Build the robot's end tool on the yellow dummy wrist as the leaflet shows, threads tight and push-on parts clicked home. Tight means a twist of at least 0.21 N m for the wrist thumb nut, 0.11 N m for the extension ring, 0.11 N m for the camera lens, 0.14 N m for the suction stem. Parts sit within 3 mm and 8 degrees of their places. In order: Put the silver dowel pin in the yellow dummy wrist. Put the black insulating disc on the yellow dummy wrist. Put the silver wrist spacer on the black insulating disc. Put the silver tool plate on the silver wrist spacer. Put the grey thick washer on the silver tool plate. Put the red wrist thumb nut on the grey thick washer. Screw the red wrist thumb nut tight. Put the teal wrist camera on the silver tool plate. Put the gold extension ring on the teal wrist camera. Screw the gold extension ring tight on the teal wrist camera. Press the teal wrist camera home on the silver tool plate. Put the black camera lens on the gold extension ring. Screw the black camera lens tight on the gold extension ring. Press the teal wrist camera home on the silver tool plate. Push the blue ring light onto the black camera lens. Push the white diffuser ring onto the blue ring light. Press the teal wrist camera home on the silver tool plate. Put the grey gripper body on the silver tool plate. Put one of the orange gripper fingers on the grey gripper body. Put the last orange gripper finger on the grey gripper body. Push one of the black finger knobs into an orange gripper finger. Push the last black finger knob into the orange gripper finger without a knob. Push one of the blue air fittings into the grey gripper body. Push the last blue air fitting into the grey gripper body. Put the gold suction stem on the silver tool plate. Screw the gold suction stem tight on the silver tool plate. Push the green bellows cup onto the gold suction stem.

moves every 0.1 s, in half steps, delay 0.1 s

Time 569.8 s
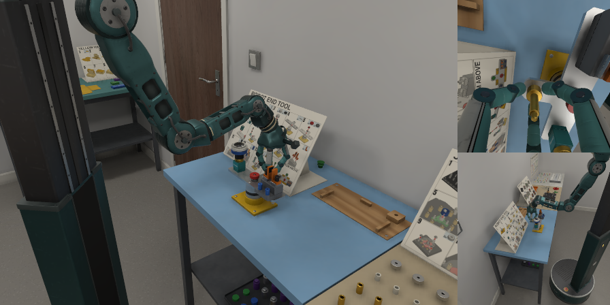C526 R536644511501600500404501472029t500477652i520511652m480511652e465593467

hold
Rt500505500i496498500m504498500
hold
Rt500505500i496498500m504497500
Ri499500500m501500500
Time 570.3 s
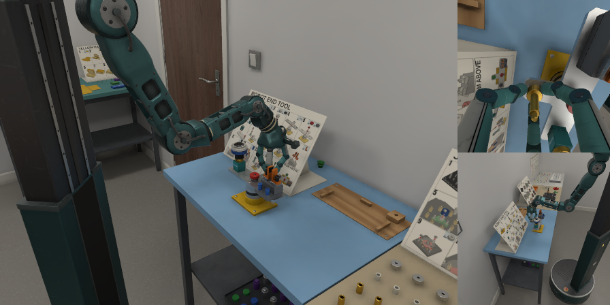C526 R536644511501600500404501473023t500481653i518510653m483510653e465593467

Rt500503498i495497497m505497497
Rt500507496i491495495m510494494
R500502498500524502500t500510495i487493493m513492493
R500500500500566502500t500509496i488493494m512493494
R500500500498598500500
R500500502498608500500i489494495
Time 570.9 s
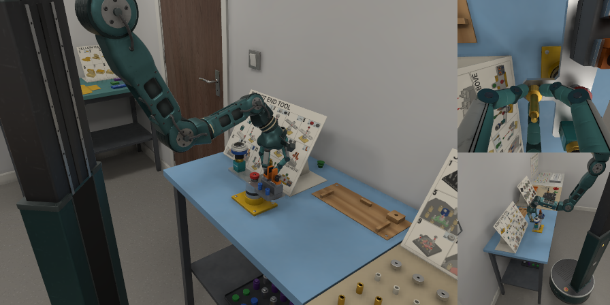C526 R536644511500600500401500515020t500482652i516509652m484509652e467591472

R500500502500608500500
R500500502500608500500
R501500504498608500500
R503500503498608500500
R503500503500608500500
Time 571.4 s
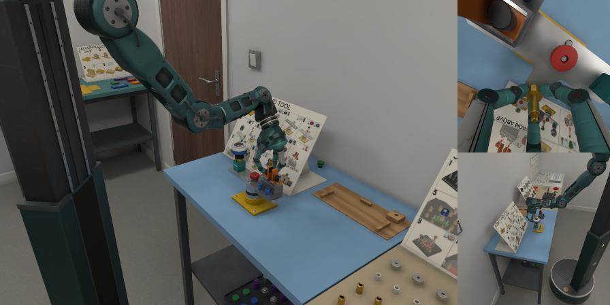C526 R536644511501600500460500592020t500482652i516510652m484509652e479580484

R503500505500608500500
R503500503500584502500
R503500503500542502500
hold
hold
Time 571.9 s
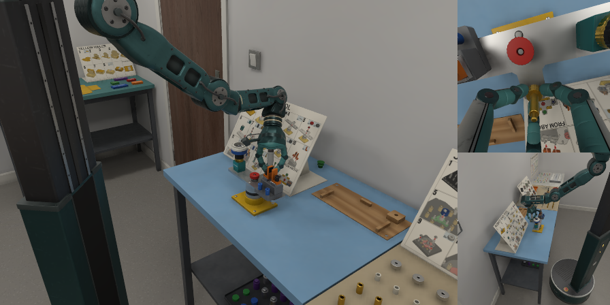C526 R536644510500600499518501598020t500482652i516509652m485509652e489570489

R500500500500500500500
hold
hold
hold
R500500500500500500500
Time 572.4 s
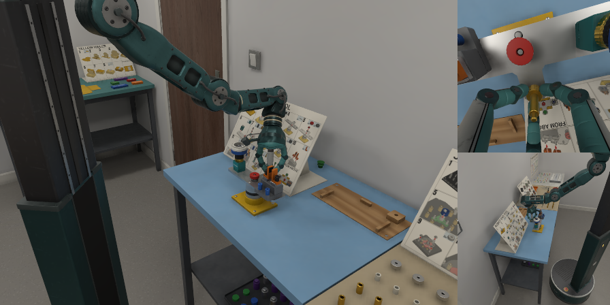C526 R536644510500600499518501598020t500483652i516509652m484509652e489570489

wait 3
Rm510494495
Rt500504499i495497498m505497498
Rt500499500i500500501m501500500
Ri501501500m499500500
Rt500498500i501501500m499501500
Ri502501499m498501499
Rt500498500
hold
Rm499501500
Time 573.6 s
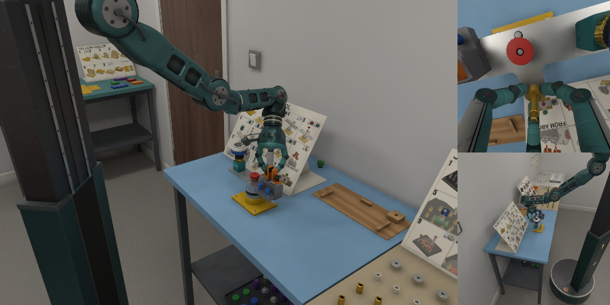C526 R536644510500600498518501598026t500479652i519511652m482511652e489570489

R500500500502472501500t500498500m499501501
R503500503504430501500i501500501
R501500504502404500500
R498500500500394500500
R498500499500392500500
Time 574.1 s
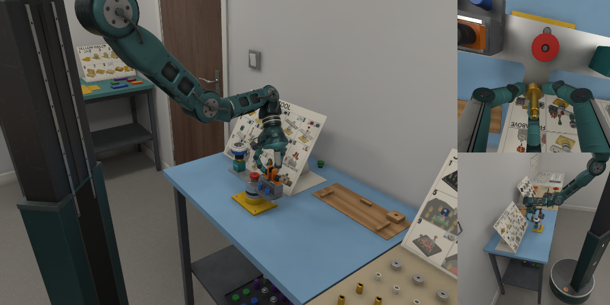C526 R536644511499600500447499585029t500477652i520512653m480511652e479581484

R497500497500392498500
R497500497500392498500
R498500499500392500500
R498500499500392500500
R497502497502394500500
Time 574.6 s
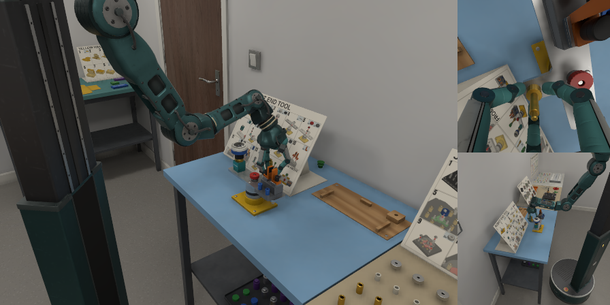C526 R535644511499600499401500510029t500477652i520512653m480511652e467591472

R500500498502418500500
R502500500501460498500
hold
hold
hold
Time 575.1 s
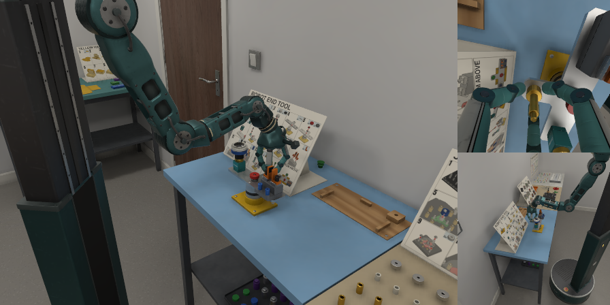C526 R536644511501600500404501473029t500477652i520512653m480511652e465593467

Rt500505500i495497500m504497500
hold
Rt500505500i495497500m505497500
Rt500501500i498499499m501499500
Rt500509496i487492493m513493493
Rt500519490i475486484m524486484
